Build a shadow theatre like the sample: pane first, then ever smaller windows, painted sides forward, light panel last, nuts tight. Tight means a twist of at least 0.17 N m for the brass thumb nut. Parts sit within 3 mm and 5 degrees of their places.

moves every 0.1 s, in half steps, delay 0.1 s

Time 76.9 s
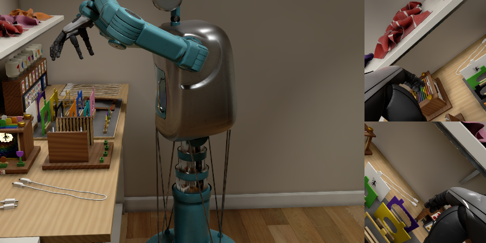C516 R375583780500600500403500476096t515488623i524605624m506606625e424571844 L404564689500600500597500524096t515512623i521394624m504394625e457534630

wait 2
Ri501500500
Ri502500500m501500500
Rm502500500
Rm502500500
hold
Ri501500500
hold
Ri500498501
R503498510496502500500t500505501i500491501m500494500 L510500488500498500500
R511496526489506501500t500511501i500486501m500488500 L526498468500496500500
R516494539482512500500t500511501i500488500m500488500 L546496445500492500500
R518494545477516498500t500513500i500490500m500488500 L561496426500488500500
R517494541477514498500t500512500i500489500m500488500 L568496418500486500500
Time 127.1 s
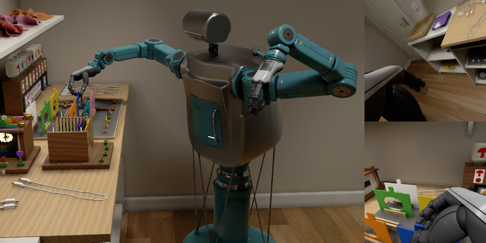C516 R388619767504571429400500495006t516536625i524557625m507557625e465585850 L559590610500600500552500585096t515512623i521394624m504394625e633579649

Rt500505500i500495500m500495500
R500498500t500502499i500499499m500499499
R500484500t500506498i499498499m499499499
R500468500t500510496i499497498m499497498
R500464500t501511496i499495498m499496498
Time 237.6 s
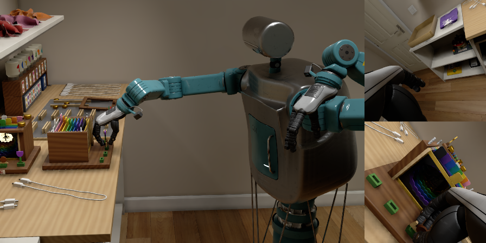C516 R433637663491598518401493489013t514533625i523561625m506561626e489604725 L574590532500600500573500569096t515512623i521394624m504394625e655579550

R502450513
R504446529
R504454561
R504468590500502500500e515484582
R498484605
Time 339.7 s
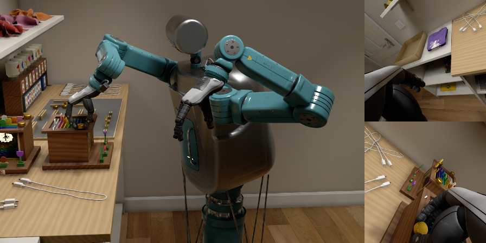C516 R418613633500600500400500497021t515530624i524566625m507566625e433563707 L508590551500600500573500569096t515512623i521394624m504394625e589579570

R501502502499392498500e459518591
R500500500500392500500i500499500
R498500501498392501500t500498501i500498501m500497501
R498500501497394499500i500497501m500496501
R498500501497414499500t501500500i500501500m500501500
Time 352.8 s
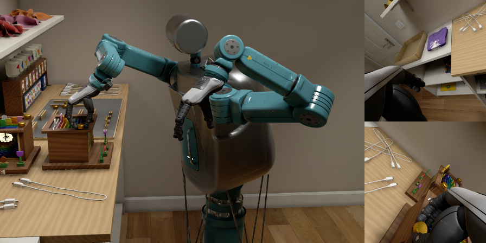C516 R418613633501600500402501518019t514531624i524565625m506565625e435563702 L508590551500600500573500569096t515512623i521394624m504394625e589579570

R498498501500448500500t500498500i500502500m500502500e481492546
R499500503500402500500i500502500m500502500
R499500503500392500500i500501500
R500502500500392500500i500499500m500501500
R500500500499392498500t500502500i500499500m500499500e468536577
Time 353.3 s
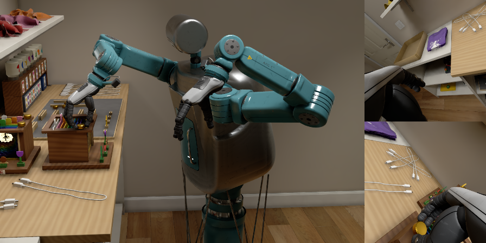C516 R418613634500600501421501439024t515528624i524566625m507568625e428566720 L508590552500600500573500569096t515512623i521394624m504394625e589579570

R501500502499394498500t501500500i500497500m500496500
R498498501497402499500i500497500
R497502499497464499500t500501500i500501500m500501500
R500502500500544500500t501508498i499498499m500498499
R504500500501590502500t501517495i499495498m499495497
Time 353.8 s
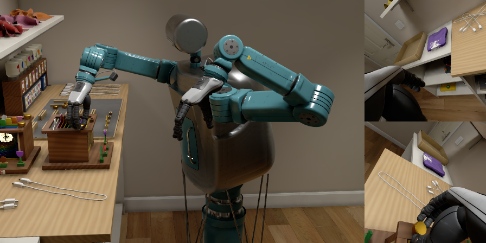C516 R417613634501600501446501416021t515530624i524565625m507566625e425572727 L508590552500600500573500569096t515512623i521394624m504394625e589579570

R504498498498604501500t502523492i499490497m499491496e528448441
R499498498498608501500t502520493m499490496
R499496498501608502500
R498498496501608502500e545482407
R497496499501606502500t504518494i498492498m500493498
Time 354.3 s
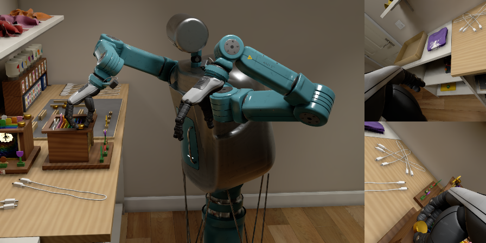C516 R418614633501600500400501497016t514533623i524563624m506564624e433563707 L508590552500600500573500569096t515512623i521394624m504394625e589579570

R498496501501576502500t504517494i498493498
R500496500501534502500t504516494i498494498m500494498
Rt503514495
R498498501t502513496i499494498m500495498
Rt502512497i499494499
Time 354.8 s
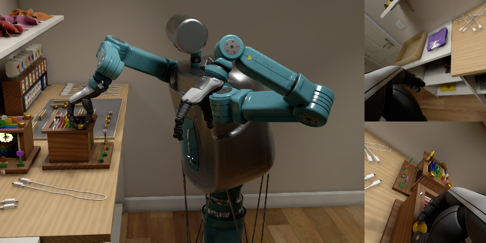C516 R418613633500600500405500530017t515532623i524564624m505564624e437563699 L508590552500600500573500569096t515512623i521394624m504394625e589579570

R498498501500498500500t501506498i500497499m500498499
R498498501500492500500t500501500i500501500m500501500
R498498501500464500500t500499500e485492532
R498498501500426500500t500499500i500502500m500502500
R499500503500402500500i500502500e459502586
R499502503499396498500
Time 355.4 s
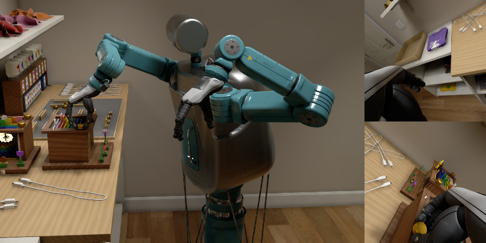C516 R418613634500600500401500484022t515529624i524566625m505566624e432563710 L508590552500600500573500569096t515512623i521394624m504394625e589579570

R500502500499394498500i500499500
R500500500500394500500t500499500i500501501m501501501e467538575
R500500500500396500500i500497501m501497501
R500500500499398498500i500497501
R497502499499456498500t500504499i500498499m500499499e492518520
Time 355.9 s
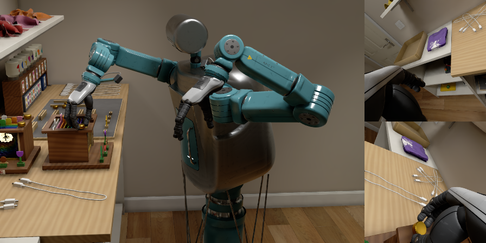C516 R418613634500600501448500415022t515529624i524566626m506565625e424573728 L508590552500600500573500569096t515512623i521394624m504394625e589579570

R500502500500536500500t501513497i499495498m500496498
R504500500500586500500t502520494i498492497m500493497
R504500498498604501500t502513496i499494498m500495498
R501500497500608500500t503513496i499493498m500494497
R501498497501608502500e540468412
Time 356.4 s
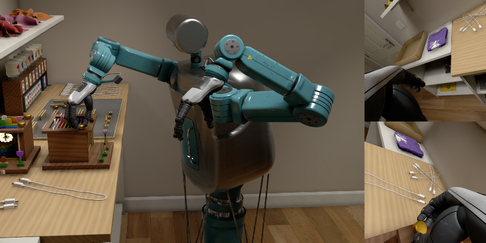C516 R418613634501600500415501448017t514532623i524565625m506564624e429565718 L508590552500600500573500569096t515512623i521394624m504394625e589579570

R501498497501608502500t502507498i499497499m500497499
R501498497501608502500t500501500i500501500m500500501e550490405
R499498498501554502500t500499500m500501501
R499498498501468502500t500499500i500502500m500502500
R498500501500412500500i500502500
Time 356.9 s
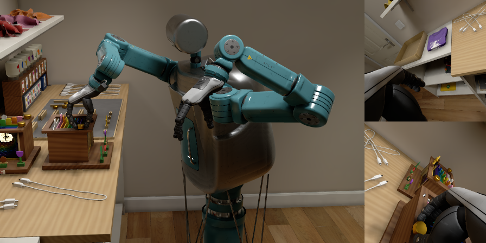C516 R418613633500600500401500515021t513530624i524566625m507565625e435562705 L509590551500600500573500569096t515512623i521394624m504394625e589579570

R499500503499396498500i500501500e457512592
R501500502500394500500
R500500500500394500500t502499501i500501501m500501501
R498502501499394498500i500497501m500497501e469548563
R498502501499396498500i500496500
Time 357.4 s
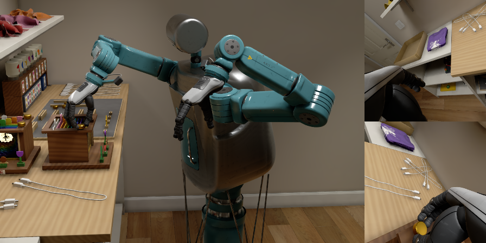C516 R418613634500600501430501428023t514529624i524568625m507567625e425569726 L508590552500600500573500569096t515512623i521394624m504394625e589579570

R498500501498442501500t501506499i500497499m500497499
R500498500498522501500t502516496i499494498m499494497e506482495
R502498499500582500500t502520493i499493497m499493496
R502498499500604500500t502515495
R499498498500606500500t501513496i499493498m500493497e533456429
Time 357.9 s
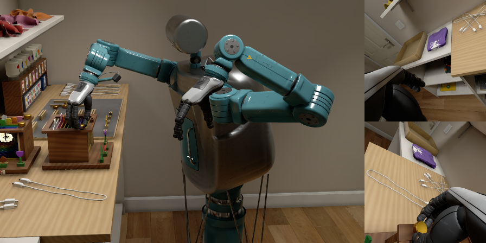C516 R418613634501600500429501430017t515532624i524564625m506564625e427567723 L509590552500600500573500569096t515512623i521394624m504394625e589579570

R499498498501608502500i499494499m500493498
R499496498501608502500t501507498i499497499m500496499
R499498498501608502500t500501500i500500499m499500500e541504405
R500498500501568502500t501500500i500501500m500501500
R500498500501484502500t501500500i500502500m500502500
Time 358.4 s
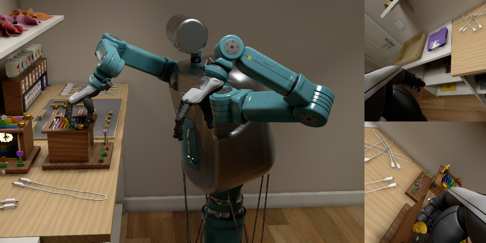C516 R418613633500600500402500520020t514530624i524564624m505565625e436563701 L508590551500600500573500569096t515512623i521394624m504394625e589579570

R499498503500420500500t501499499i500502500m500502499
R499500503500396500500
R498502501500392500500i500501500
R500502500499392498500i500499500
R501500502499392498500t500498501i500498501m501497501e471540571
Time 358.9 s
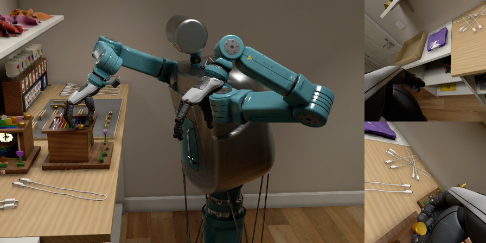C516 R418613634500600501415501447023t515529623i524566624m505567624e426569721 L508590552500600500573500569096t515512623i521394624m504394625e589579570

R498500501497392499500t500497501
R498500501498430501500i500497501m501497501
R500502500498514501500t500502500i499500500m500501500
R504500498500580500500t501510498i499496499m500498499
R504498498500604500500t501518495i498493497m499494497e524452447
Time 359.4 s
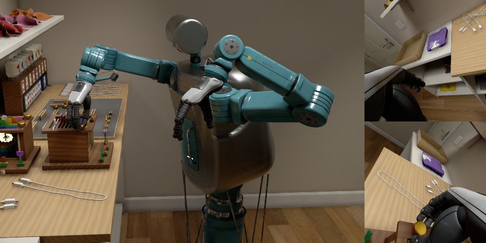C516 R418613634500600500436500423021t515529624i524565626m506565625e425571725 L508590552500600500573500569096t515512623i521394624m504394625e589579570

R500500500500606500500t502518494i499492497m499492496
R497498499500606500500t502515496i499491498m500491497e539462422
R497498499498608501500t501515496i499491498m500491497
R498498501499608503500t501516495
R501498502501586502500t501515495i499493497m500492497
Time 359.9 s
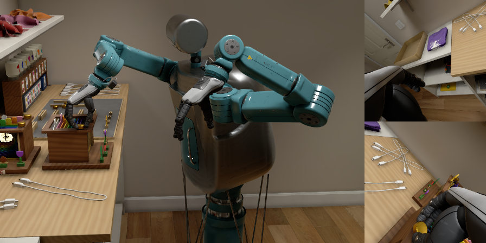C516 R418613633501600500400501501017t515531624i524562625m506564625e434564704 L508590551500600500573500569096t515512623i521394624m504394625e589579570

R501498502501546502500t501513496i499495498m500494498
Rt501510497m500495498
Rt501509497i498496499
Rt501509498
R501498502500496500500t500505499i499497499m500497499
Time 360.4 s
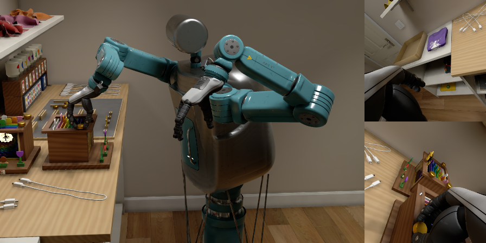C516 R418613633500600500405500531018t515531624i524564625m507564625e437565699 L508590551500600500573500569096t515512623i521394624m504394625e589579570

R501498502500494500500t500501500i501499500m500499500
R501498502500472500500t500499500i501500500m500501500
R499500503499434498500t500499500i500501500m500502500e473490557
R499500503499406498500t500498500i500502500m500502500
R501500502500398500500m500502500
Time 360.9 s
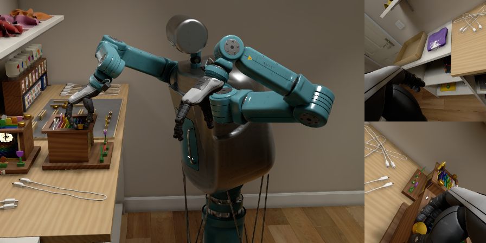C516 R418613634500600500401500490022t515529624i524565625m507566625e432564709 L508590552500600500573500569096t515512623i521394624m504394625e589579570

R500500500500396500500i500502500
R500500500500394500500i500501500e466536578
R498500501499394498500t500504500i499496500m500495500
R500500500499396498500t500506499i499496499m500496499
R497500499497436499500t500501500i499498500m500498500
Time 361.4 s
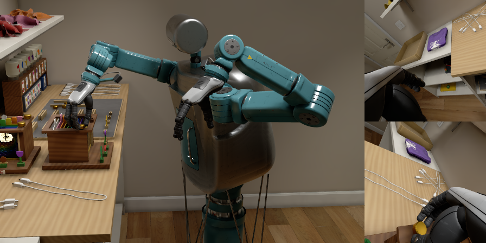C516 R418613634500600501451501413020t516530624i524565625m507565626e424574727 L508590552500600500573500569096t515512623i521394624m504394625e589579570

R500500500500516500500t500502499i499498499m500498499e504486495
R502500499502580499500t500511497i499495499m499495498
R502500499500604500500t500515496i499492498m499493497
R500500500499606503500t502516495i499492498m499491497e530456431
R500500500501606502500t503516495i499492498
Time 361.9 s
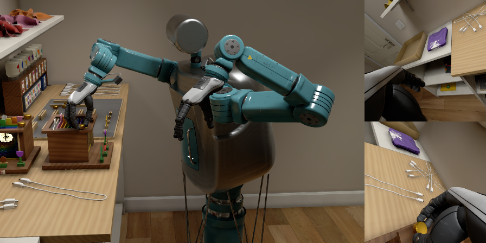C516 R418613634500600500408500462017t514532624i524563625m506564625e428566718 L508590552500600500573500569096t515512623i521394624m504394625e589579570

R499500498500608500500t502509498i499496499m500495499e542478411
R499500498500608500500t500501500i499500500m500500499
R498498501501568502500t501499500i500501500m500501500
R501500502501486502500t502499500i500502500m500502500
R499500503500420500500t502498500i500502500m500502500e468498568
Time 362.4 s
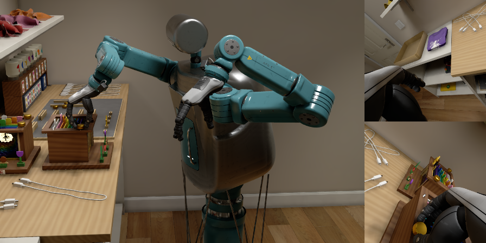C516 R418613633500600500401500511021t513529624i524565625m506565625e434564704 L508590551500600500573500569096t515512623i521394624m504394625e589579570

R499500503499396498500t501499500m500502500
R500500500499392498500i500501500
R500500500498392501500t500499500i500501500e466530583
R500500500498392501500t501503500i500496500m500495500
R500500500499392498500
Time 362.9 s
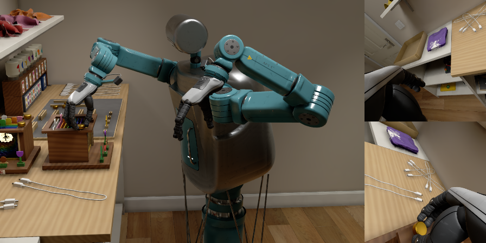C516 R418613634500600501435500424023t514528624i524566625m506566625e425570725 L508590552500600500573500569096t515512623i521394624m504394625e589579570

R497500499499434498500t501500500i500499500m501500500
R498500501499516498500t500505499i499498499m500499499
R503500501500580500500t500512496i499496498m500497498
R504500498501602502500t501514496i499494498m500495498e525448449
R499500498501606502500t502514496i499492498m500493497
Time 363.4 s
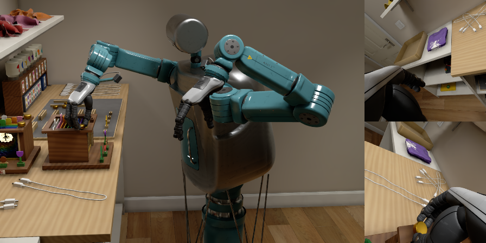C516 R418613634501600501417501444017t512532623i524564625m506565625e426568722 L508590552500600500573500569096t515512623i521394624m504394625e589579570

R497498499498608501500t504511497i499494498m500494497
R499498498498608501500t503506499i499497499m500497499e544474410
R501498497501608502500t502501500i499500500m500501501
R502498499501568502500t502499500i500502500m500502501
R500500500500486500500t502499500i500502500m500503501
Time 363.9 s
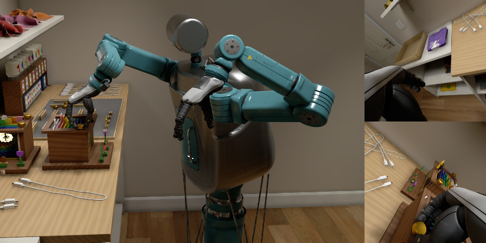C516 R418613633500600500402500519020t511531624i524565625m507565625e436563702 L509590551500600500573500569096t515512623i521394624m504394625e589579570

R498500501500422500500t502499500i500502500m500502500
R499500503500396500500i500501500e459510586
R500500500499392498500
R500500500499392498500
R498500501500392500500t502499500i500496500m500495500e470542569
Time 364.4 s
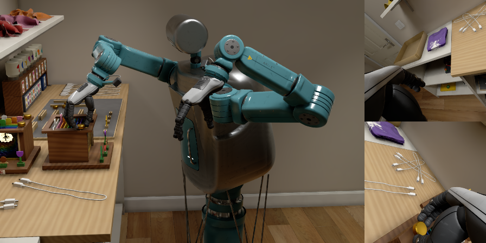C516 R418613634500600501427501431023t513529624i524566625m507567625e427568722 L508590552500600500573500569096t515512623i521394624m504394625e589579570

R498500501500394500500
R497500499497430499500
R500500500497508499500t502508498i499497499m500497498
R504500500500574500500t502519494i498493497m499494496
R504500500500602500500t503525492i498490496m499491495e525448449
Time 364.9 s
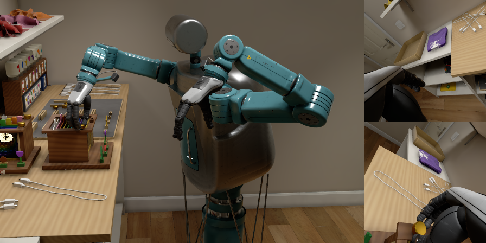C516 R418613634500600500438501421018t514531623i524564625m506564625e425571726 L508590552500600500573500569096t515512623i521394624m504394625e589579570

R500498500500610500500i498489496m499489495
R497498499500610500500t505519494i499491497
R499498498501608502500t507520493i498490497e544474410
R499496498499606503500t508519493m500491496
R501498497499590503500t510517494i498491497m500493497
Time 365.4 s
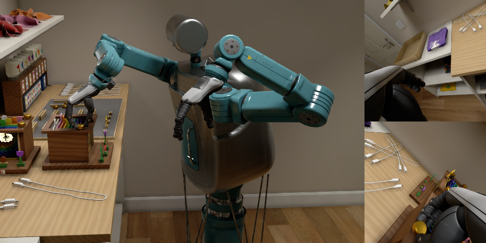C516 R418613634500600500401500517014t508534622i524563625m506562624e434563705 L508590552500600500573500569096t515512623i521394624m504394625e589579570

R501498497501552502500t511515495i498492497m500494498
Rt513514496m500496499
Rt513513497i498492498m500497499
Rt513512497i498493498
R498498496499494498500t505508498i499495499m500498499
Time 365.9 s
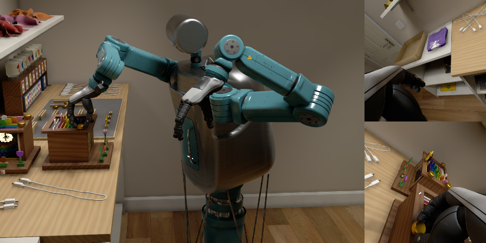C516 R418613634500600501405499530016t513532623i524564625m506562624e437563699 L508590552500600500573500569096t515512623i521394624m504394625e589579570

R498498496499484498500t498502499i500499499m500499499
R499498498497466499500t497500500i500500499m500501500
R499498498497436499500t498500500i500501500m500501500e474492554
R499498498500414500500t499499499i500502500m500502500
R500498500500406500500
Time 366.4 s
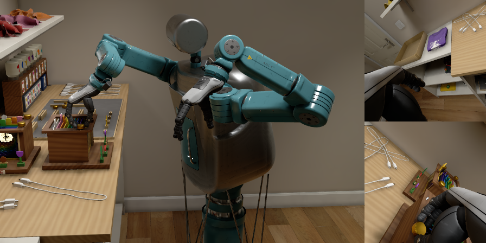C516 R418613634500600500402500480021t510530623i524566625m506564624e432563709 L509590552500600500573500569096t515512623i521394624m504394625e589579570

R500500500499406498500t499500499i500501500
R498502501499408498500i500498500e469528575
R498500501500408500500i500498500
R500500500500406500500
R500500500500420500500
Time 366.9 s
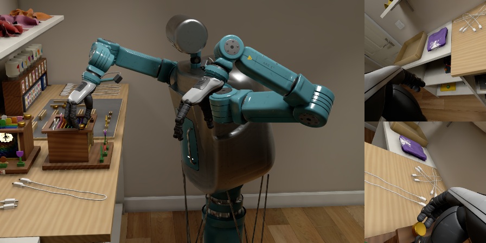C516 R418613634500600500451500413021t510529623i524565625m506565624e425571727 L508590552500600500573500569096t515512623i521394624m504394625e589579570

R498500501498456501500
hold
hold
Rt505497502i500498501m501498502
hold
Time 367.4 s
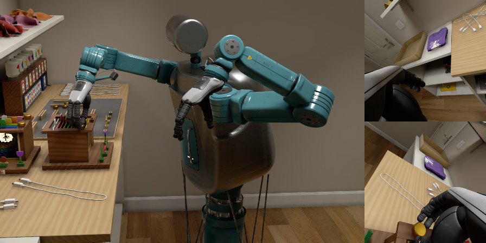C516 R417613634500600499462499408021t510529623i524565625m506565625e424575729 L508590552500600500573500569096t515512623i521394624m504394625e589579570

Ri500496500m500497500
Rt502504499i499499499m500498499
Rt502517496i499493498m499493497
Rt503527491i498489496m499489495
Rt503528489i498486495m499487494
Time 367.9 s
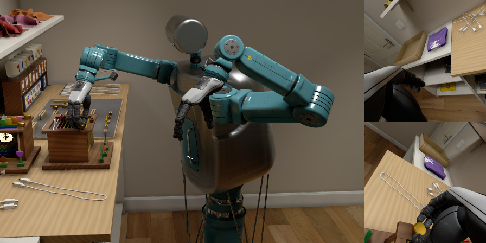C516 R417613634500600499461499408016t515531624i524563625m506562625e424575729 L508590552500600500573500569096t515512623i521394624m504394625e589579570

Ri498485495m500486494
R500500500502504499500t503525490i498486495m500487494
R500502500502518499500t502524491m500488495
R502504499500534500500t502522492i497487496e507478492
R502504499500554500500t502520493i497489497m500489496
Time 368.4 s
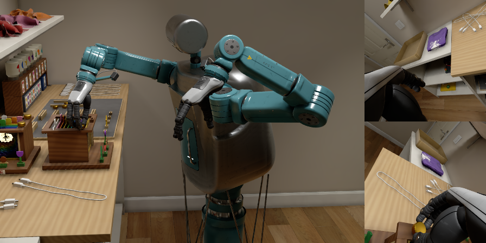C516 R418613634500600500446500416015t513532624i525562625m506563625e424572728 L508590552500600500573500569096t515512623i521394624m504394625e589579570

R500504500500570500500t504518494i497490497m500490496
R500504500500578500500t506516495i498491497m500491496
R498504501502582499500t508515496i498493498e525468444
R499504503502586499500t510514497m499489496
R503504501501574502500t511513497i498493498m499491497
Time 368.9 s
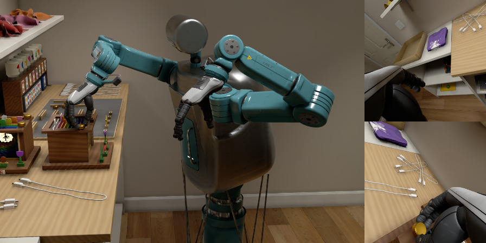C516 R417613634501600500406500466015t508532623i524562625m507561625e430564715 L508590552500600500573500569096t515512623i521394624m504394625e589579570

R504502498501540502500t512512496m499493497
R504502495500512500500t512511497m500497499
Rt513509497m500499499
Rt513510498i498491497
R504500494500494500500t507507498i499494498
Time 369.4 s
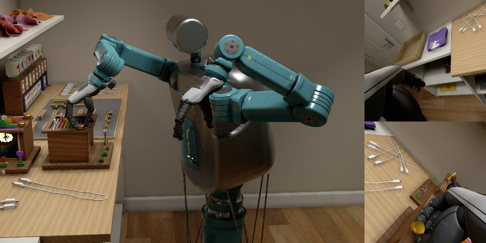C516 R417613634500600500401500484015t514531624i524563626m506560624e431563711 L508590552500600500573500569096t515512623i521394624m504394625e589579570

R504498494500480500500t497503499i500499500m500499500
R504496494499460498500t495501499i500501500m501500500e488502533
R502496495499440498500t496500499i500501500m500501500
R504496494499424498500t497499499i500501499m500502500
R503500496500418500500t499499500i500502500m500502500
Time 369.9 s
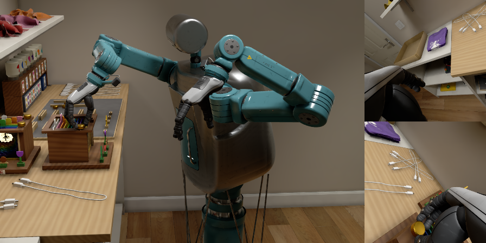C516 R417613634500600501416500446019t509530623i524565626m506562624e428566720 L508590552500600500573500569096t515512623i521394624m504394625e589579570

R502500499500420500500t500498500i500503500m500502499e479532551
R500500500499420498500t500498500
R500498500497434499500t506503502i499494500m501502501
R500500500498464501500t506503501m501503501
R502502499500494500500t505504501i500493500
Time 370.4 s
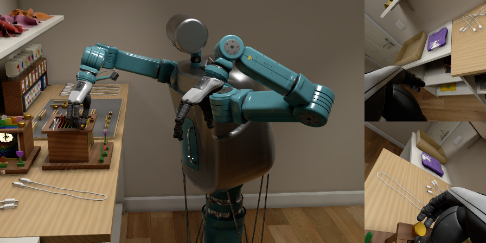C516 R417613634500600500461500408021t513529624i524564626m507566625e424574729 L508590552500600500573500569096t515512623i521394624m504394625e589579570

R504504498500516500500t503507498i499496498m500497499
R502504499500536500500t502517495i499492497m499492498
R502504499502558499500t503524491i498489496m499489496e513466477
R501502497502574499500t504526490i498487496m499489496
R501502497501580502500t506527489i497487495m499487495
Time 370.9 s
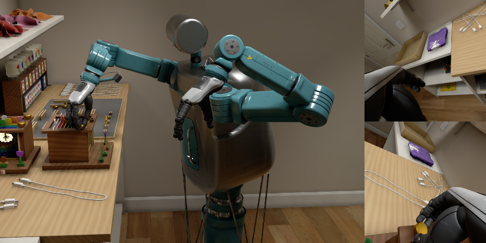C516 R418613633501600500429501430015t510533623i524561625m506565625e426568724 L509590552500600500573500569096t515512623i521394624m504394625e589579570

R499502498499578503500t508527489m499486494
R497500499500574500500e528474441
R496500500500568500500t514525490i498490496m500486494
R496500500500566500500t516523491i498491496
R496500500500552500500t510514496i498495498m500492497
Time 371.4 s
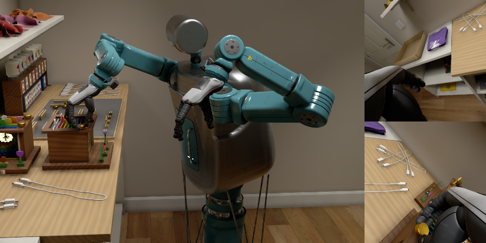C516 R418613632500600500400500492013t510534623i524557624m506567625e432563709 L509590551500600500573500569096t515512623i521394624m504394625e589579570

R496500505500520500500t498503499i499500500m499498499
R497498508501492502500t492499499i500503501m499499500
R497498511500474500500t493499499i500504501m499500500
R496498509500464500500t495499499i500503501m500501500
R496498506500460500500t498499499i500503500m500502499e485500537
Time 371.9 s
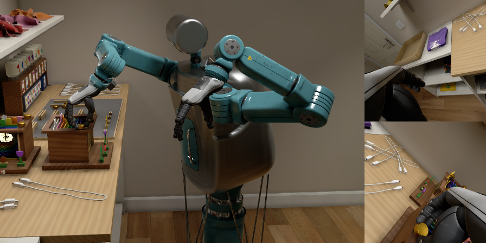C516 R418613633499600500402499482019t505531623i524563625m505567625e431563711 L508590552500600500573500569096t515512623i521394624m504394625e589579570

R500496504499454498500t499498500i500502500m500503500
R501498502499442498500m500501500
R500500500500430500500i499500499m500498500
R500500500500424500500
R500500500499424498500e481530546
